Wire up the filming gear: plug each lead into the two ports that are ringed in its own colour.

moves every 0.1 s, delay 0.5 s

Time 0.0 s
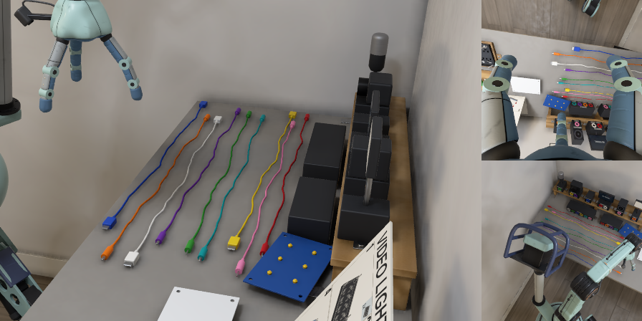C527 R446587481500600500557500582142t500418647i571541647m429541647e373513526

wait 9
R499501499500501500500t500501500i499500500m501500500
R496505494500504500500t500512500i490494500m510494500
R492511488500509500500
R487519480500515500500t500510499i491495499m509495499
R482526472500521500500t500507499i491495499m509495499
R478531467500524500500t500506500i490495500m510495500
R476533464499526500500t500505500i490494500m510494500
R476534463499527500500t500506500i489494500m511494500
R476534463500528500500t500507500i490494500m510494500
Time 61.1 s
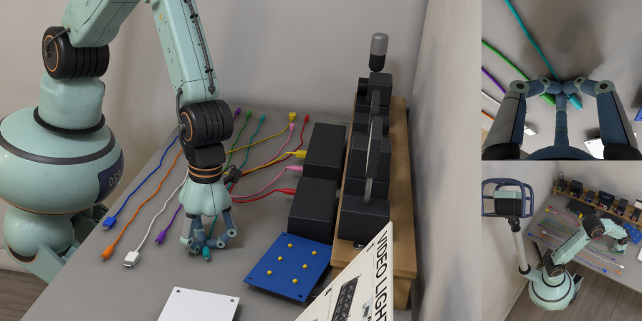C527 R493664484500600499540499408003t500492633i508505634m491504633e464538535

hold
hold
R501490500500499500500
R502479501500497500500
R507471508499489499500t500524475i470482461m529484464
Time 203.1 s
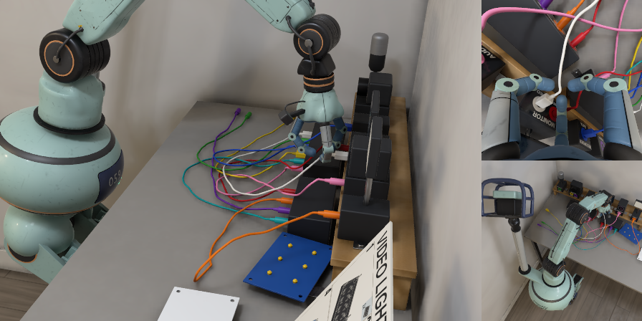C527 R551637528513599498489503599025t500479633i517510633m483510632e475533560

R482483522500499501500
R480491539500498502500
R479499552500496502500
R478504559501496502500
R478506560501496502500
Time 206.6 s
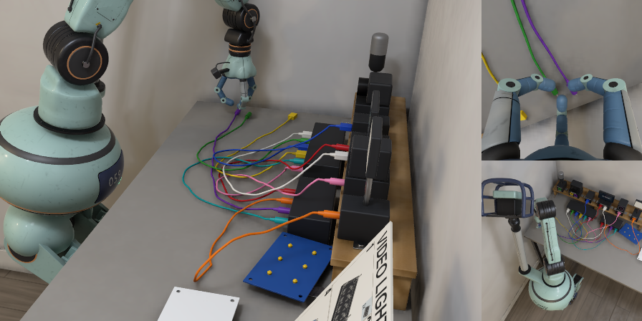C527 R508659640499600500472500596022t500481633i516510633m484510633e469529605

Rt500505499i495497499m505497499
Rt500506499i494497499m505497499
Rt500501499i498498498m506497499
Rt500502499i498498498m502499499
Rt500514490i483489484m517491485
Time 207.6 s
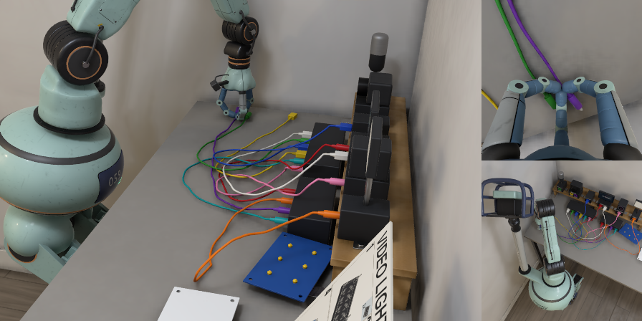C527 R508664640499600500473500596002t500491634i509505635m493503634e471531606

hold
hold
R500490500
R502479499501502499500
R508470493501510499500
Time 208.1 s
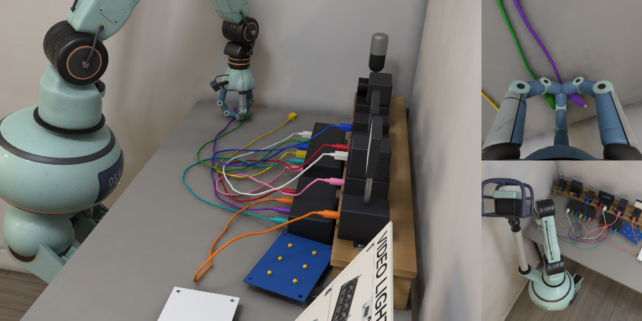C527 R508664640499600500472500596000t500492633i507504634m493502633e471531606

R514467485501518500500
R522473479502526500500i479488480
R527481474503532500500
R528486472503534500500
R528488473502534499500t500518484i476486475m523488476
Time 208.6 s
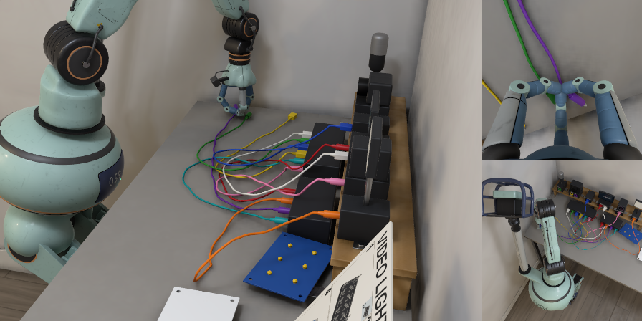C527 R509656639500600501479499598000t500492634i507504634m493502633e467527603

R528489473502534499500t500520481i473485470m526486471
R528489473502534498500t500523478i471483465m528485466
R528488472501534498500t500525475i469482460m530484461
R528488473501534498500t500527472i468481455m532483456
R529489473501535497500t500525475i469482460m530484462
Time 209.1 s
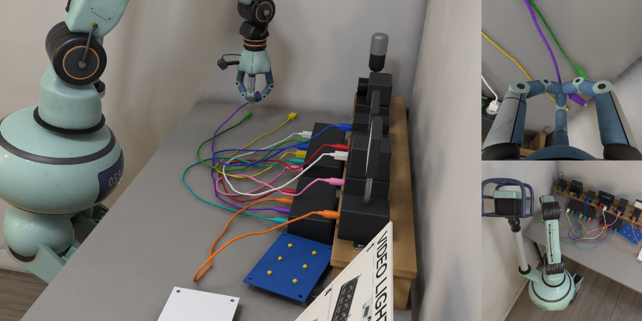C527 R521646627502600505529495596000t500492634i507504634m493502633e465524594

R528489473501534497500t500526472i468481455m532483457
R528489473500534497500t500524475i469482460m530484462
R529490474500533497500t500522479i471483466m528485468
R531494476500529498500t500519483i474485472m525487474
R533499479500524498500t500516486i478487478m521489479
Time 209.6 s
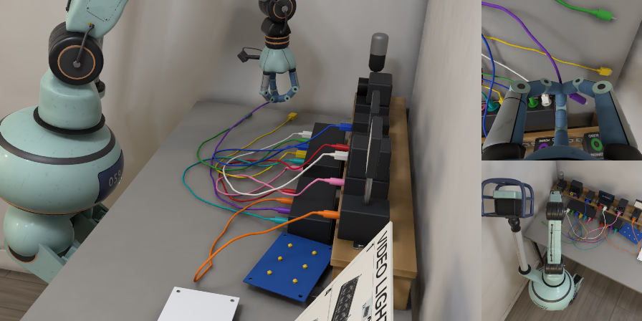C527 R536640612508600505580491559000t500493633i507504634m494503633e467524588

R529503485499515499500t500515487i479488480m520489481
R521505492499507499500
R510504497
hold
R500500500
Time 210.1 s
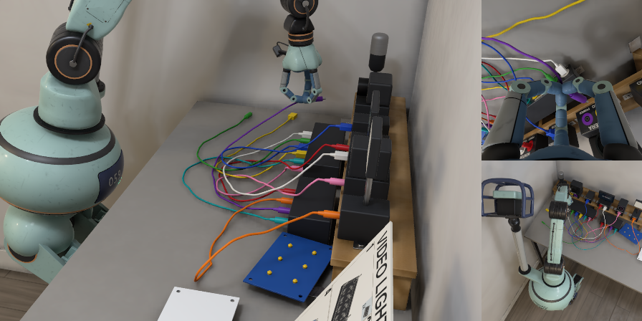C527 R553635598513599499599487504000t500493634i507504634m494503633e473529586

hold
R501500500
R505502497500503501500
R509504493500507501500
R511504492500507501500
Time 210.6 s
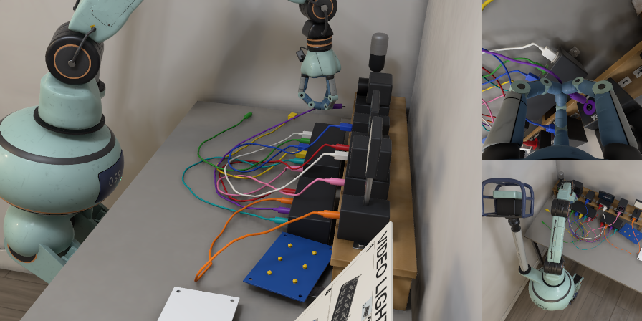C527 R560637594514599497599486494000t500493634i507504634m494502633e477532585

R509503494500504501500
R506501497501502500500
hold
R500500500500500500500
hold
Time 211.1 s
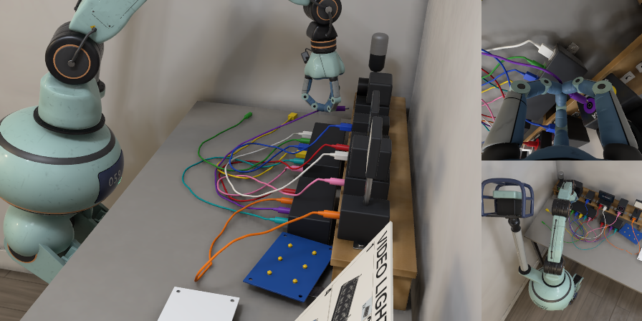C527 R564638591512599496598488486000t500493634i507504634m494502633e480535585

hold
hold
R501499500
R502499500
R502500500
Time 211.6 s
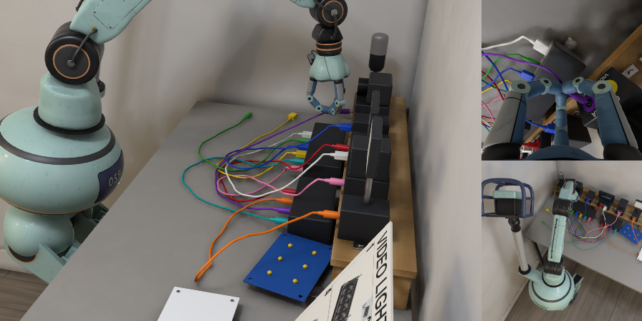C527 R565638591512599497598488485000t500493634i507504634m494502633e481536585

R503500499
R503500499
R504499499t500517485i477487477m522489478
R505497499t500519482i474485472m525487473
R507495499t500522479i472484467m527486468
R510495498t500524476i470483461m529485463
R512497497500501500500t500526472i468482456m531484458
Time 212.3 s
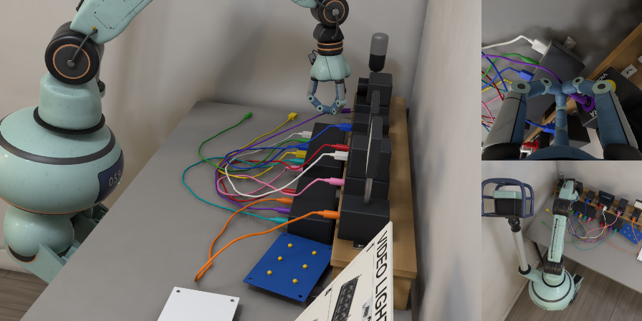C527 R566638591512599497598488485000t500493634i507504634m494502633e482536585

R514499497t500528469i467482451m533483453
R515500497t500529469
R512500497
hold
hold
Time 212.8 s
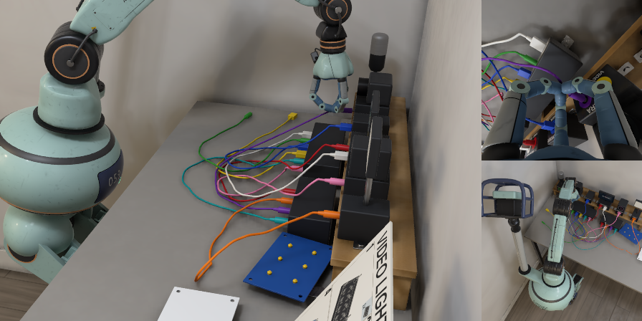C527 R567637591511599497598488485000t500492634i507503634m494501633e483538585

hold
R505501498
R500502499t500530469i467484452m532486454
R499502500t500523478i474488466m526489468
R498501500t500505492i492498488m508499489
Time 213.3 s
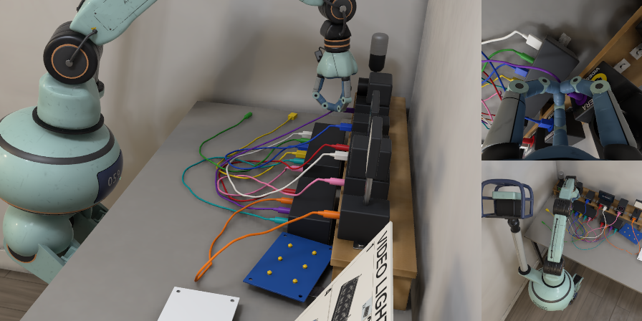C527 R569636590511599496598489485000t500490634i506500634m494499633e484539585

R496500500t500491499i508507498m491508499
R494499501t500489500i511508499m489510500
R495499501t500488502i511508501m488510502
Rt500495500i506504501m494505501
Rt500499500m498501501
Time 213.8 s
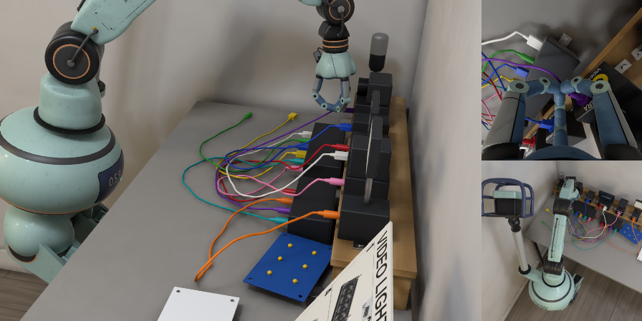C527 R568637590512599496598488485000t500491633i507502633m494500632e483537585

Rt500501500i499500500m501499500
R499499500t500501500
R497492501
R494484502500499500500
R489481505500494500500
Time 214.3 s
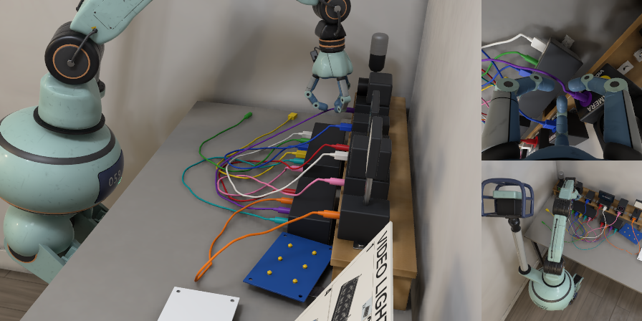C527 R566636591512599497598488484025t500480633i517510632m483510633e482536585

R486482508500488501500
R487489512500479501500
R489497515500472502500
R491503517500468502500
R492506518500467502500
R493506518500466502500
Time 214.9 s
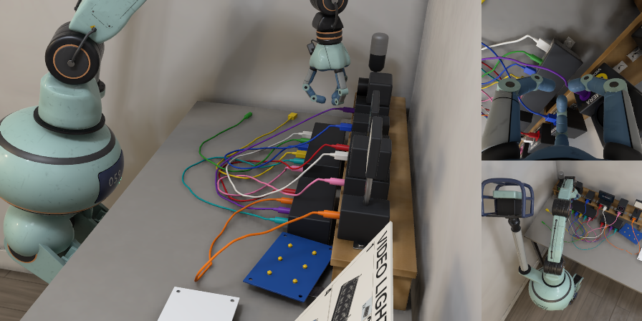C527 R563630592512599497599488491023t500481632i517510632m484510632e477531585

R493506518500466502500
R492506518500466501500
R492506517499467501500
R492506517499467501500
R493506518499466501500
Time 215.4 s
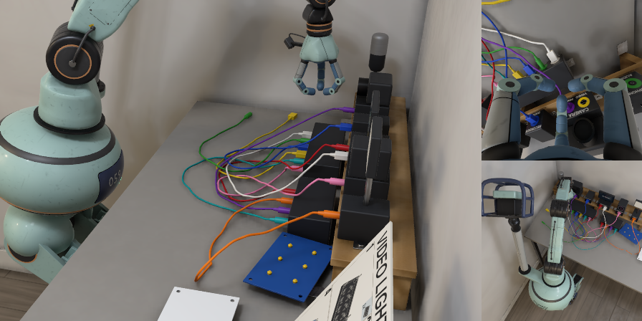C527 R557630601509600503590491543023t500481632i517510632m484510632e475530587

R493506518499466501500
R493506518499466501500
R492506518499466501500
R492506518498467500500
R492506518498467500500
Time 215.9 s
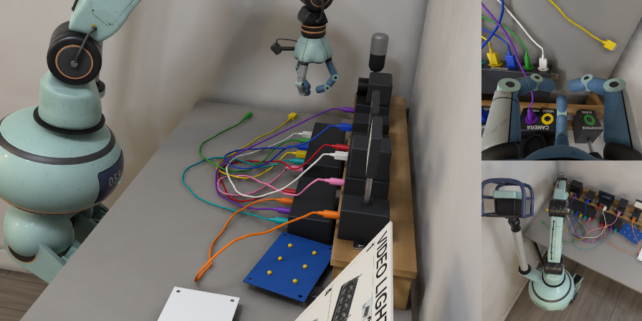C527 R553633611504600506547493588023t500481632i517510632m484510632e476531590

R492506518499466500500
R493506518499466500500
R492506518499466500500
R492506518499467500500
R492506518499467499500
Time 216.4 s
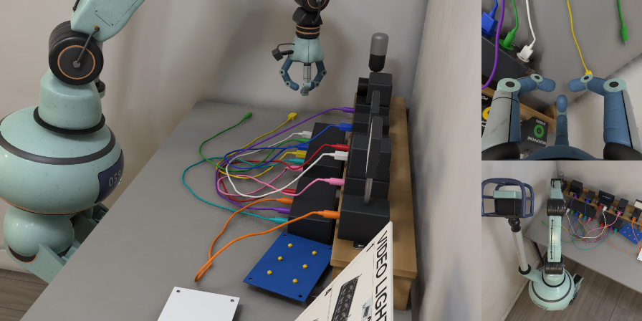C527 R549636621500600504485496599023t500481632i517510632m484510632e477533595

R493505517499469499500
R494505515499473499500
R496504511500480499500
R497502507500487500500
R498500503500493500500
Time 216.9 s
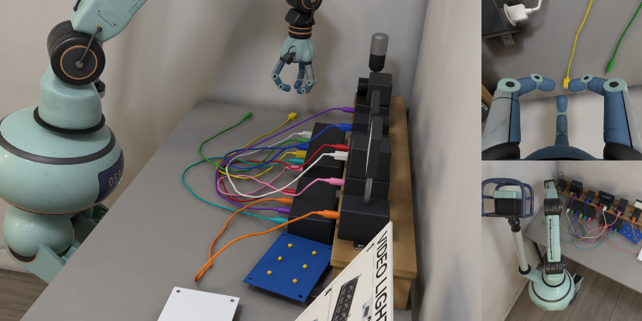C527 R545639630499600501429498571023t500481632i517510632m484510632e477534600

hold
hold
hold
R500509499500499500500
R500519498500498500500
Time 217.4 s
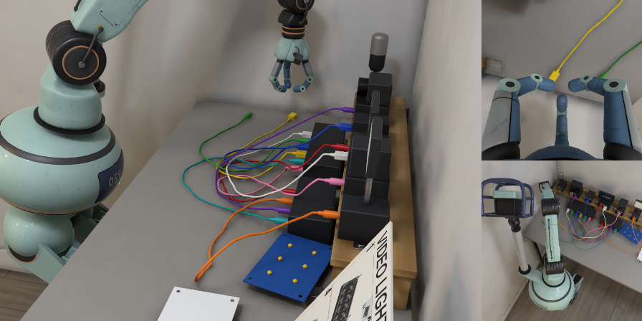C527 R543641636500600500408500538023t500481632i517510632m484510632e477534602

R501531498500496500500
R501539498500495500500
R500539498
R500533499501498500500t500505500i496497500m504497500
R500522499
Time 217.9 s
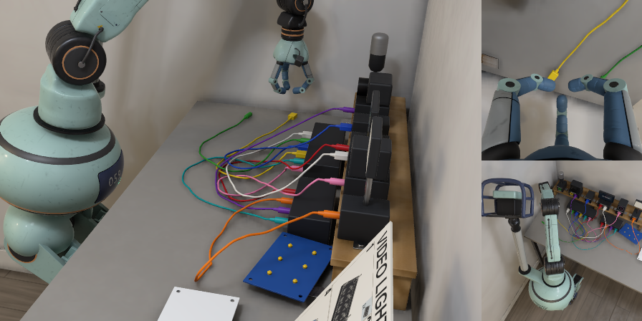C527 R542645636500600500407500536023t500481632i517510632m484510632e478536603

R500513500i496497500m504498500
R500505500t500504500i496498500m504498500
Rt500504500i496498500m504498500
Rt500504500i496498500m504497500
Rt500504500i496497500m504497500
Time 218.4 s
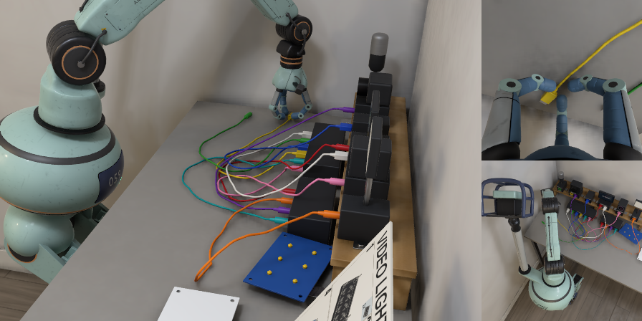C527 R543663635500600500405499531016t500484632i514508633m486508632e485544605

Rt500505500i495497500m504497500
Rt500505500m505498500
Rt500506499i494497499m505497499
Rt500501499i498499499m506497499
Rt500508494i490494492m509494492
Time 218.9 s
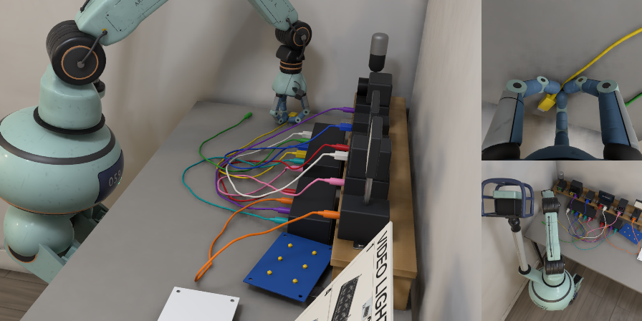C527 R543664635500600501405500531005t500489633i510506633m491505633e486544605

Rt500519484i477486476m523487476
Rt500528472i469482458m530482457
R500501500t500529469i467481452m532481452
Rt500527470m532481453
Rt500527471i468481453m532481454
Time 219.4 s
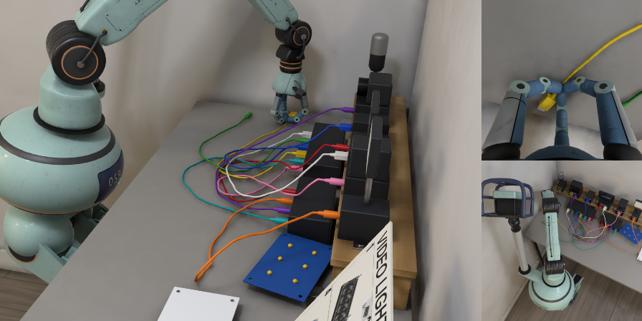C527 R543664635500600501405500531001t500491634i508505634m494504634e485544605

hold
hold
R500491500i468481453
R501479498500502500500
R503468491500508499500
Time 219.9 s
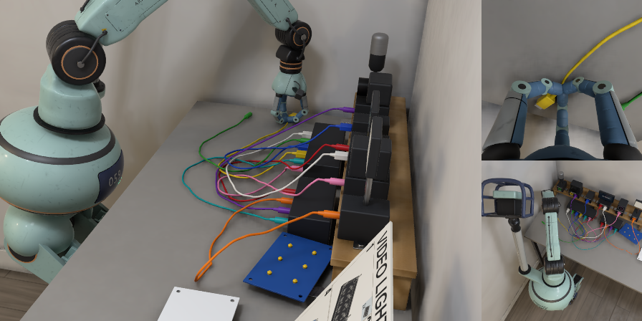C527 R543664635500600501405500531000t500494633i507504633m494505633e485544605

R506464483501516499500
R509467474502524498500
R512473467502530497500
R513477464502533496500
R513480464501534496500
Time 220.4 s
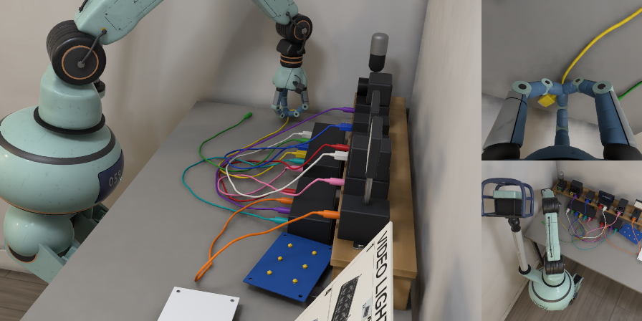C527 R543656634501600500407500536000t500495633i507504633m495504632e482540603

R513481464501534496500
R514482465500532496500m531481455
R518487467499529496500
R522492472499525497500
R522499481500516498500
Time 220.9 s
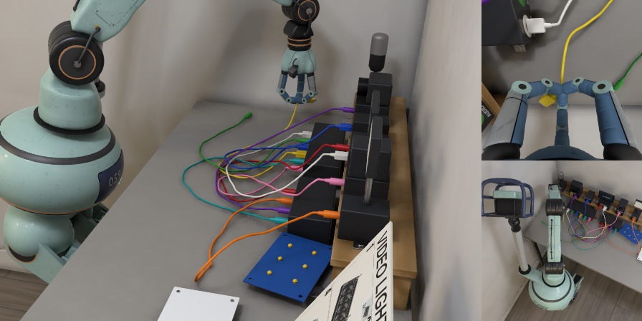C527 R549642617507600502439503579000t500495633i507504633m495504632e476532593

R519504489500507499500
R511504495499502499500
hold
hold
R499500501500500500500
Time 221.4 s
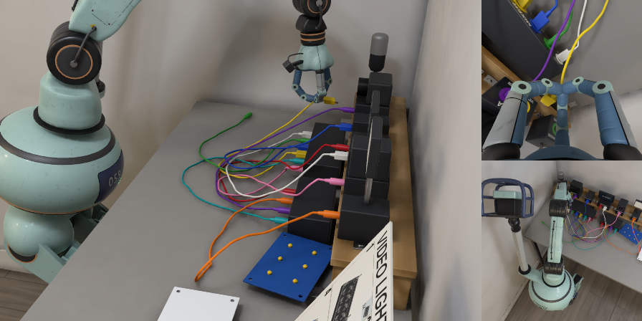C527 R559636601513599497483505598000t500495633i507504633m495504632e477532588

hold
R500500500
hold
hold
R502499501498504499500
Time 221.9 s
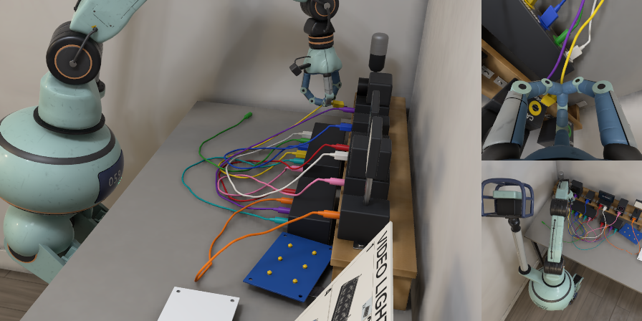C527 R562637600514599496485506599000t500495633i507504633m495504632e479533588

R505499503495509498500
R507499505494513497500
R508499505493515496500
R507499503494512497500
R507499501496507499500
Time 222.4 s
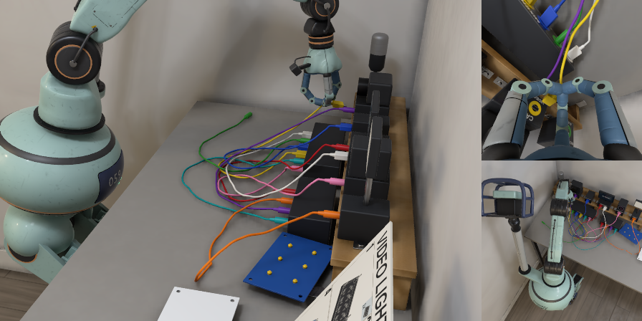C527 R562637600514599495488507599000t500495633i507503633m495504632e479534588

R505500500498503500500
hold
hold
hold
hold
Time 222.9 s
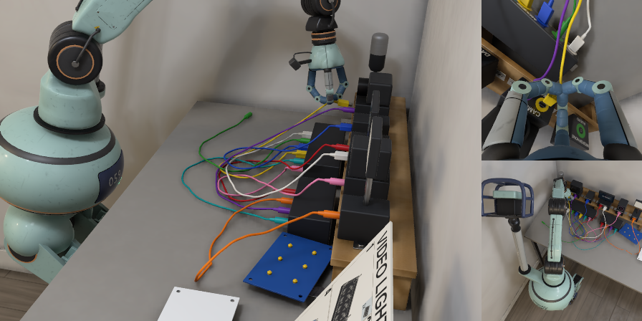C527 R566636601515597482509517598000t500495633i507503633m495504632e482537593

R500499498
R500499497
hold
R500500499
R501500499
R502500499
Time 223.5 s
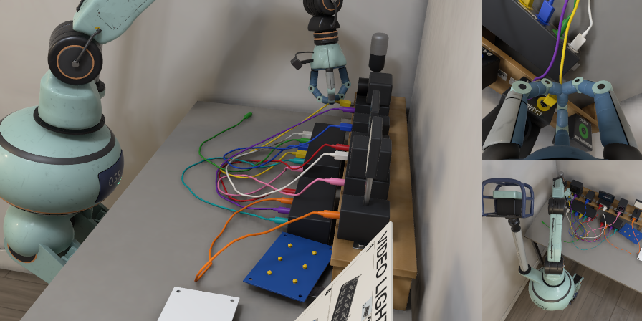C527 R566636601515597481509518598000t500495633i507503633m495504632e482537593

R502500499
R502500500t500525474i470483459m530482461
R503500500t500522479i472484466m527483468
R503500500t500519482i475486472m524485474
R503500500500502498500t500518484i476486474m523485476
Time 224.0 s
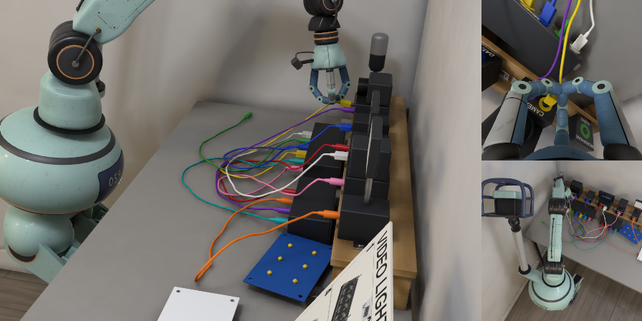C527 R567636600515597481509518598000t500495633i506503633m495504632e482537592

R504501500500503497500t500521480i473485468m526484470
R505502500499503497500t500523477i471484463m528483465
R505502501499503497500t500525474i469483458m530482460
R506501501500503497500t500527470i468482453m531481455
R507501500500502497500
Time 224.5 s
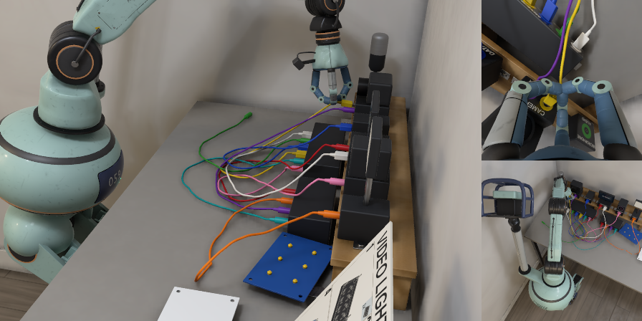C527 R567636600515597481510518598000t500494633i507503634m495504632e483538593

R509501498
R512501498500501499500
R514500497
R515500497500500499500
hold
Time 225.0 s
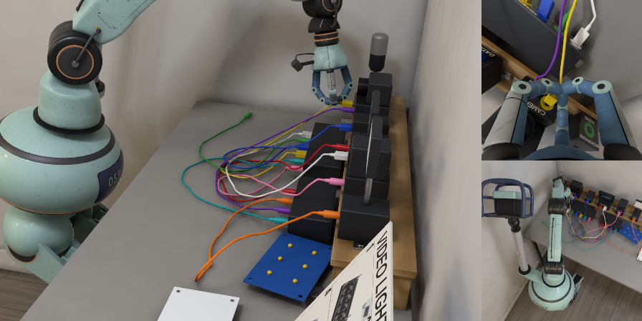C527 R568637600519596479516518597000t500495633i507503633m495505632e482538593

hold
R505499498
R500500499t500526471i468481454m530479456
R499500499t500519480i474485468m523483470
R499499499t500502494i492496489m505494491
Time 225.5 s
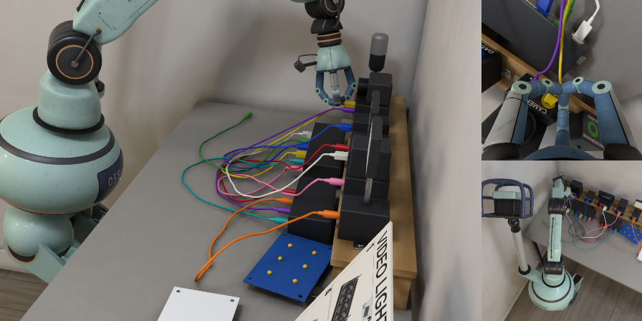C527 R571637600520596479517518597000t500495633i507504633m496506632e484539594

R497499500t500488500i508505498m489503500
R495499501t500486501i510507500m486505501
R495499501t500487501i511508501m485505502
Rt500495500i506504501m492503501
R500500500i502501500m498501500
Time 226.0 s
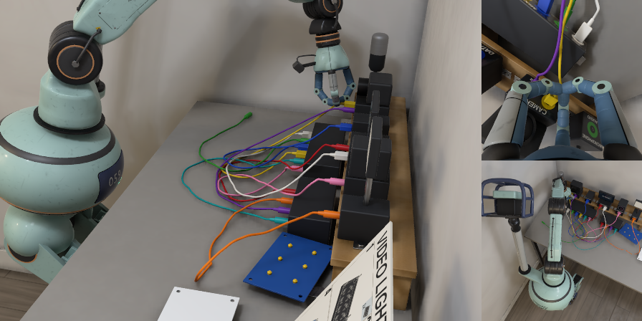C527 R570637600521596479517518597000t500494633i507504634m497505632e483538593

Rt500501500i499499500
R499499500t500501500
R497491501
R492483502500499500500
R482481507501494501500
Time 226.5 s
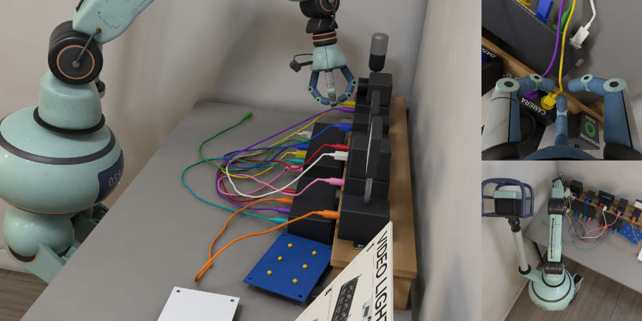C527 R568637600521596479517518597025t500480632i517510632m482510632e481537593

R472485513502487502500
R464494519503479504500
R458504524503473506500
R457509526503469507500
R457511526502468508500
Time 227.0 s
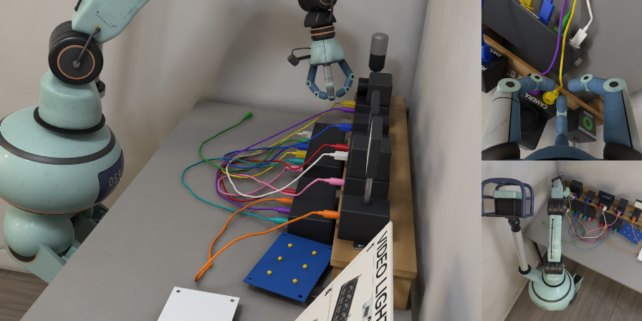C527 R564631602521596480514517598023t500481633i516510632m483510632e477532593

R458512527502468508500
R458512527501469508500
R458512528500469508500
R458512527500469508500
R461511526499471508500
